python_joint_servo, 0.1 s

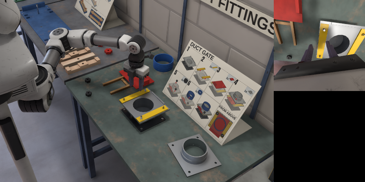R joints -57 95 81 112 82 96 104, 693 3 117, 0 0 -100, 34 -94 0, 44. Torso joints 630. Base. Camera 88 -928 1030, 42 64 -65, 84 -54 1
arm.servo_j([-0.990, 1.655, 1.418, 1.954, 1.431, 1.681, 1.813])
arm.gripper.move(0.044)
torso.move(0.630)
base.move(0.000, 0.000, 0.000)

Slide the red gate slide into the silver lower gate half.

arm.servo_j([-0.988, 1.689, 1.428, 1.884, 1.411, 1.668, 1.427])
arm.gripper.move(0.036)
